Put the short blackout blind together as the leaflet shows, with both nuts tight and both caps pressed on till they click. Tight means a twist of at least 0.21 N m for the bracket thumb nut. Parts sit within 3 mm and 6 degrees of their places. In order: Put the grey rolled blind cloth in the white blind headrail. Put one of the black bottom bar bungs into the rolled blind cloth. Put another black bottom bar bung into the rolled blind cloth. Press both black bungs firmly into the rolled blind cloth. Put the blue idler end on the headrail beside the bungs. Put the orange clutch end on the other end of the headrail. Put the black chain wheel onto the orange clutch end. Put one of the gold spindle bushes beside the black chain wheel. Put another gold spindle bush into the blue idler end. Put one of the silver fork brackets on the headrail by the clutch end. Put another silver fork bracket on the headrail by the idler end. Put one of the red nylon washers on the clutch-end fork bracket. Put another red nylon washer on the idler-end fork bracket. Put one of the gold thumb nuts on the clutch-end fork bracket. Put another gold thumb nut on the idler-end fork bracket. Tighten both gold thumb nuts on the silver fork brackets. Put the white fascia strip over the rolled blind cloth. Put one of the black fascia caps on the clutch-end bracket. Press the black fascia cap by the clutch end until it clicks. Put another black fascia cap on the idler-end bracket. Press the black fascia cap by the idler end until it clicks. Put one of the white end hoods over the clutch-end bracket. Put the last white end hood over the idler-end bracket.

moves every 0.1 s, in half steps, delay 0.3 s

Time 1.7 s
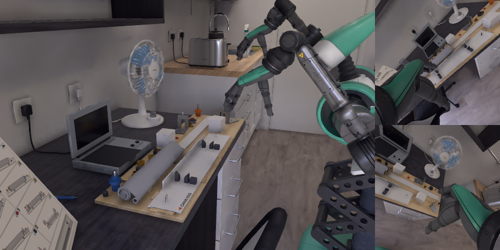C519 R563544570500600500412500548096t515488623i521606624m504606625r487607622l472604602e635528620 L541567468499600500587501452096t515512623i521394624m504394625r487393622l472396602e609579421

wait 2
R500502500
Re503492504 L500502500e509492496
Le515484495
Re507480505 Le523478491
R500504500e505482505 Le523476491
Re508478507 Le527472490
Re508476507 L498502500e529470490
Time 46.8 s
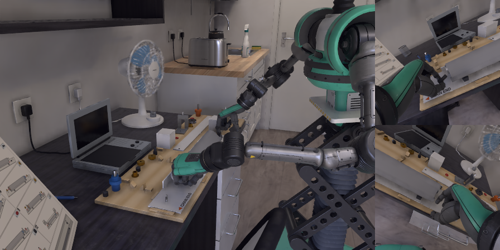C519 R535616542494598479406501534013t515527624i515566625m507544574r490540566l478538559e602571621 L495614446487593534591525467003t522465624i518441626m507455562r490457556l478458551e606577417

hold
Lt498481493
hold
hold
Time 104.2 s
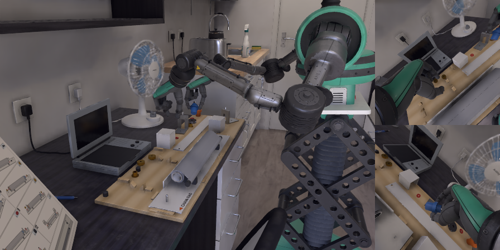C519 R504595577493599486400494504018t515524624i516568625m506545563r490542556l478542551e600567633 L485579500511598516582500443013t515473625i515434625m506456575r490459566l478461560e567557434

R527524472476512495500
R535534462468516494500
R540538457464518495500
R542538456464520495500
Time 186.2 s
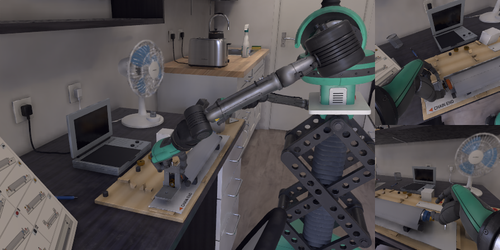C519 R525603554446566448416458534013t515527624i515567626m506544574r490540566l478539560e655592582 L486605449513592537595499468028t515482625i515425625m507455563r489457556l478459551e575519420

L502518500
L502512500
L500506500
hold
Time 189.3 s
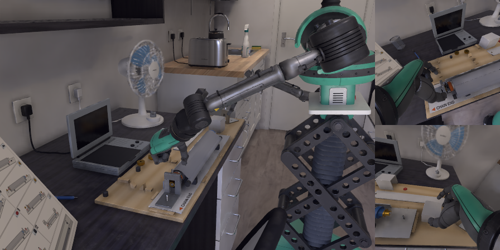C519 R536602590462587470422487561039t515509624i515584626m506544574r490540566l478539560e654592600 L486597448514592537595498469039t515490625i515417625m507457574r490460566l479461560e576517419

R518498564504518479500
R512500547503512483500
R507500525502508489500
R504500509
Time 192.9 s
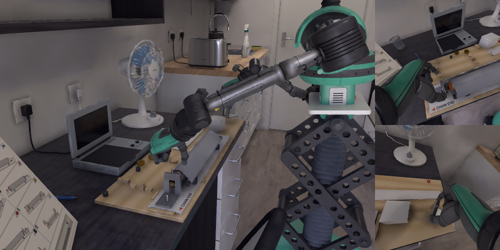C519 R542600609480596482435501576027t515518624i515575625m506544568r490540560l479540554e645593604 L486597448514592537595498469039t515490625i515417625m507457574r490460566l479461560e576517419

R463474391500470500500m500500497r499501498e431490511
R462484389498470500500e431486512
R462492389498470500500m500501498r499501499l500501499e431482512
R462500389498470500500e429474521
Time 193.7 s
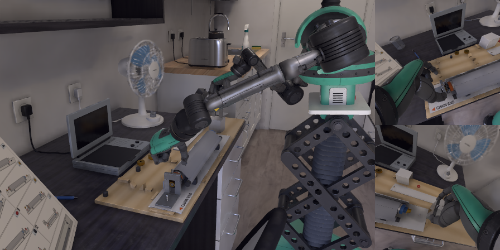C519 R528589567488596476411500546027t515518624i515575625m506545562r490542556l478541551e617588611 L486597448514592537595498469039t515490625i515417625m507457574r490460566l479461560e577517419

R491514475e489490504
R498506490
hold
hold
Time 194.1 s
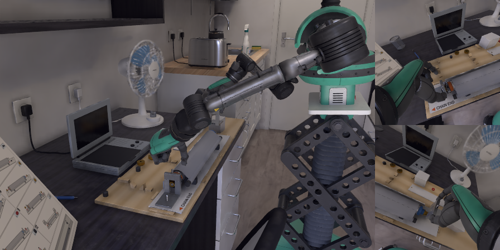C519 R524592554492596475406500534027t515518624i515575625m506545562r490543556l478542551e606582614 L486597448514592537595498469039t515490625i515417625m507457574r490460566l479461560e577517419

hold
hold
R500506498504498497500
R500512498509498494500
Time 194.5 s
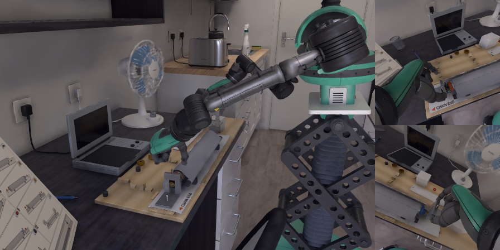C519 R524593553491596474406500533027t515518624i515575625m506545562r490543556l478542551e606582614 L486597448514592537595498469039t515490625i515417625m507457574r490460566l479461560e576517419

R499522496511500494500
R499528496509500496500
R500530498
R500526498
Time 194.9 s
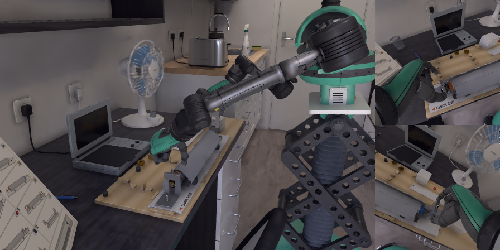C519 R523595553494597478406502533027t515518624i515575625m506545562r490543556l478542551e605582614 L486597448514592537595498469039t515490625i515417625m507457574r490460566l479461560e576517419

R500520498
R499512494
R499506494
R499500494
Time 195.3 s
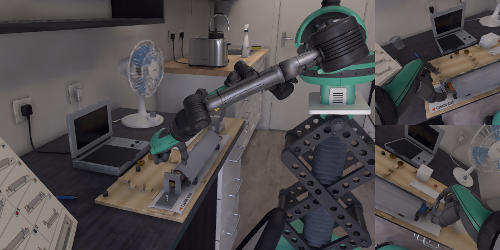C519 R523601552495598481406502533027t515518624i515575625m506545562r490543556l478542551e605582613 L486597448514592537595498469039t515490625i515417625m507457574r490460566l479461560e576517419

R499498496
hold
hold
hold
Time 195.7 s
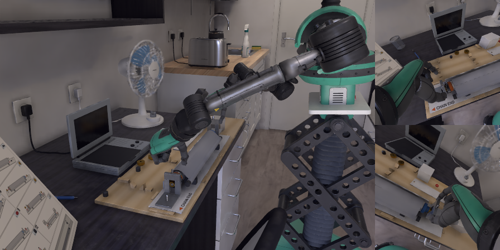C519 R523602551495598481406502533027t515518624i515575625m506545562r490543556l478542551e606582612 L486597448514592537595498469039t515490625i515417625m507457574r490460566l479461560e576517419

hold
R500502500
R500506502502502500500
R500510502
R500514500
R500520500
R502524500
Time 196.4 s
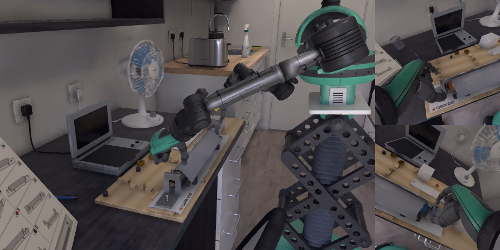C519 R523603551495598481406502533027t515518624i515575625m506545562r490543556l478542551e606582612 L486597448514592537595498469039t515490625i515417625m507457574r490460566l479461560e576517419

R502520500
R500512500
R500506500
hold
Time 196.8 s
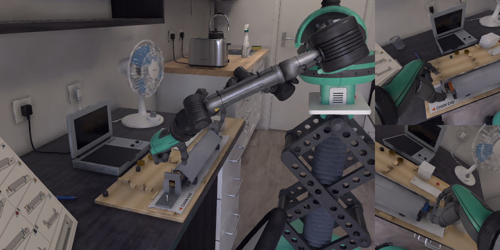C519 R523607551495598482406502534027t515518624i515575625m506545562r490543556l478542551e607583611 L486597448514592537595498469039t515490625i515417625m507457574r490460566l479461560e576517419

hold
hold
hold
Li500499500
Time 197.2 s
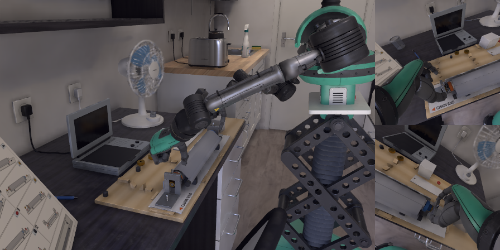C519 R523609551495598482406502534027t515518624i515575625m506545562r490543556l478542551e608584611 L486597448514592537595498469039t515490625i515417625m507457574r490460566l479461560e576517419

Lt500505501i500493501
R500498500 Lt500513500i500485500
Lt500519499i500481499
Lt500517498i500485498
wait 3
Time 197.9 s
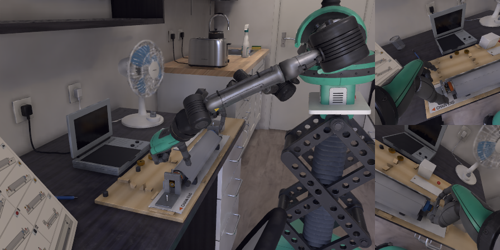C519 R523609551495598482406502534027t515518624i515575625m506545562r490543556l478542551e607584611 L486597448514592537595498469063t515506625i515399625m507457574r490460566l479461560e576517419

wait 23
Rt501510499i501490499 Lt500491501i500504501
Rt500502500i500498500 Lt500485501i500510501
Rt500499500i500501500 Lt500485499i500512501
Rt500499500i500501500 Lt500488494i500509499
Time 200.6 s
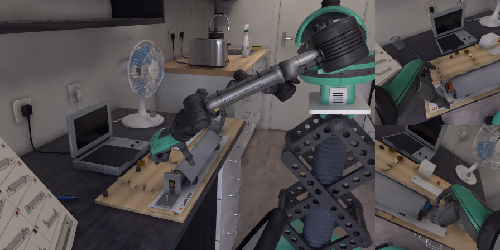C519 R523609551495598482406502534027t515518624i515575625m506545562r490543556l478542551e607584611 L486597448514592537595498469071t515512623i515396624m507457574r490460566l479461560e576517419

Rt500498500i500502500 Lt500488487i500510491
Rt500498500i500502500 Lt500489485i500511484
Rt500494500i500506500m500499503r500498502l500499502 Lt501491488i501511484
Rt500495500m500499506r500499504l500499503 Lt501490494i501509490
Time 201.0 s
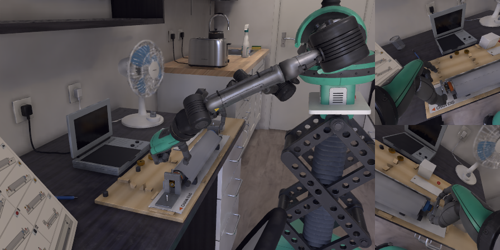C519 R523608551495598482406502534030t515516624i515577626m506545562r490543556l478542551e607584611 L486597448514592537595498469045t516493621i515410625m507457574r490460566l479461560e576517419

Rm500500507r500498507l501498506 Lt500496499i500499500
Rm500500506l500500504 Lt500497499i501504498m500500499r500500499l500500499
Rm500500506r500500504l500500502 Li501505499m499500500r501500500l501500500
Rr500500502l500500502 Lt500498499i500502498l500500501
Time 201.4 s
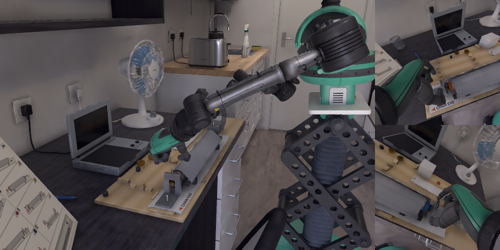C519 R523608551495598482406502534038t515511624i515583626m506544567r490542559l478540553e607584611 L486597448514592537595498469025t517480607i516425608m507457574r490460566l479461560e576517419

Rr500500502 Lt500498500i500503500m500500501l500500501
Lt500502500i500501500r499500500
Rr500500501l501500501 Lt500499500i501505499m500500499r499500498l500500498
Rr500499501l501500501 Li500501500m500499500r499500500l500500499
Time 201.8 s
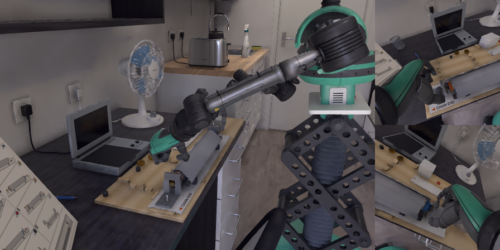C519 R523608551495598482406502534039t515510624i515583626m506544573r490541564l478540557e607584611 L486597448514592537595498469022t516478606i517427607m506457574r491460566l479461560e576517419

Lt500497499i500502499m500500499r500500499
Rl500499501 Lt501500500i500499501m500500501r500500501l500500501
R500496500 L502500508t501500501
R500486502 L506500527498506502500
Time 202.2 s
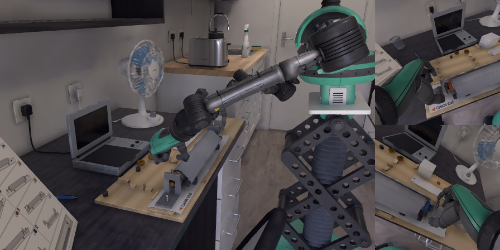C519 R523608551495598482406502534039t515510624i515583626m506544574r490541565l479540559e607584611 L486597448514592537595498469019t516477606i517430607m506456574r490460565l478461559e576517419

R501470504 L509500553497514505500
R501450506e483490508 L511500583493522508500
R505442515 L514502603491526508500
R511452532 L514502614491528508500
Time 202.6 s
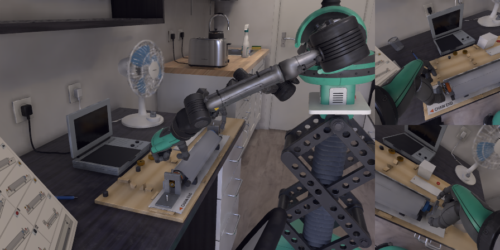C519 R523607551495598482406502534039t515510624i515583626m506544574r490540566l478539559e607583611 L486598452514592536594499466019t517477607i517430608m506457574r490460566l478461560e577517419

R516468546 L512502616493528508500
R517486543 L510502614493528508500
R512496530 L508504615494530509500
R505500515 L505504613494530509500
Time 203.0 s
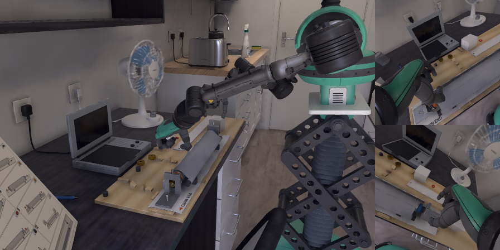C519 R524597556495598482406501534039t515510624i515583626m506544574r490540566l478539559e605582614 L489598472515595529586502449019t517477607i517430608m506457574r490460566l478461560e574519420

L505506613492528510500
L505510613491528508500
L502512614493528508500e442544547
L499516613494528509500
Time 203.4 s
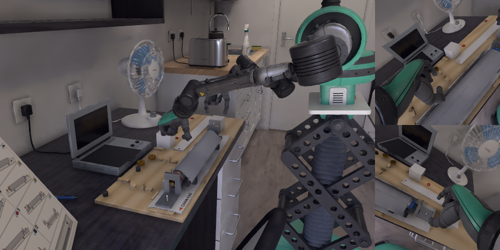C519 R526596562495598482406501534039t515510624i515583626m506544574r490540566l478539559e608581619 L490599496514597521573504432019t517477607i517430608m506457574r490460566l478461560e567526423

L499518613492528510500
L501526612492530510500
L497528611494530509500
L494534608494528509500
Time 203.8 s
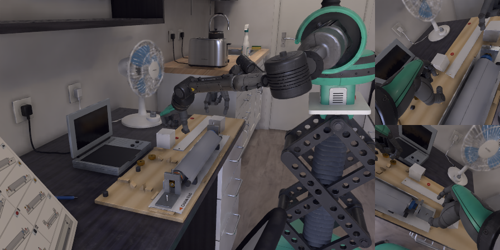C519 R526596561495598482406502534039t515510624i515583626m506544574r490540566l478539559e608581619 L490602519512598513558504419019t517477607i517430608m506457574r490460566l478461560e556535432

L493542604494528509500
L490548598494528509500
L488554588493526508500
L487554574493522508500e478522588
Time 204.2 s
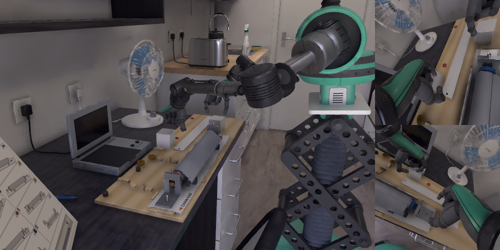C519 R526596561495598482406502534039t515510624i515583626m506544574r490540566l478539559e608581619 L489608542508600505539502408019t517477607i517430608m506457574r490460566l478461560e545545448

L489550555495518507500
L491536537497512507500
L496524519498508502500
L497510507
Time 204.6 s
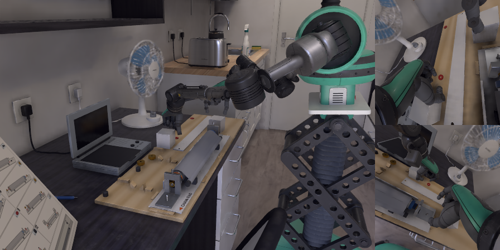C519 R526596562495598482406502534039t515510624i515583626m506544574r490540566l478539559e608581619 L486620559503600499522499403019t517477607i517430608m506457574r490460566l478461560e538552468

hold
hold
hold
hold
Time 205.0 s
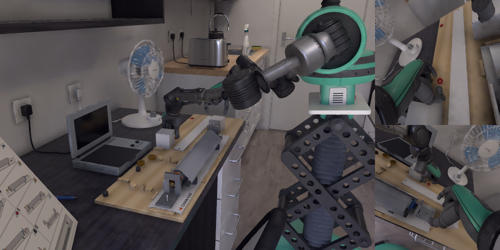C519 R526596561495598482406502534039t515510624i515583626m506544574r490540566l478539559e608581619 L485624562502600498517498402019t517477607i517430608m506457574r490460566l478461560e537554476

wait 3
L498500502503500504500
L497504505
L498512502501500504500
L498518502
L500518500500500502500
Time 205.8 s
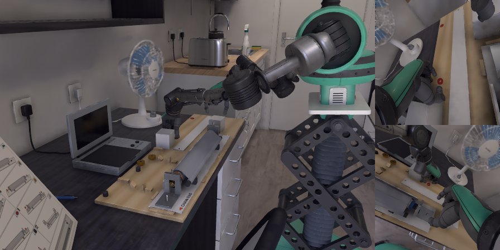C519 R526596561495598482406502534039t515510624i515583626m506544574r490540566l478539559e608581619 L485624563500600499517499402019t517477607i517430608m506457574r490460566l478461560e537554476

L500512500
hold
L500502500
hold
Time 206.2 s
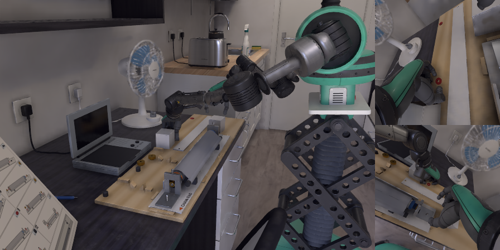C519 R526596562495598482406502534039t515510624i515583626m506544574r490540566l478539559e608581619 L485627563499600499517500402019t517477607i517430608m506457574r490460566l478461560e538556477

hold
Lt500495499i500505500
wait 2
Lt500498500i500504501
Li500504500
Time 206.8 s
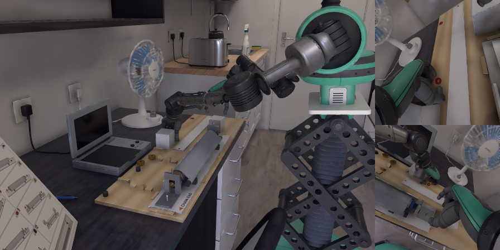C519 R526596561495598482406502534039t515510624i515583626m506544574r490540566l478539559e608581619 L485628563499600500517500402017t517476607i517431607m506457574r490460566l478461560e538556477

Lt500498500i500504500
Lt500497500i500505500
Lt500496500
Li500504500
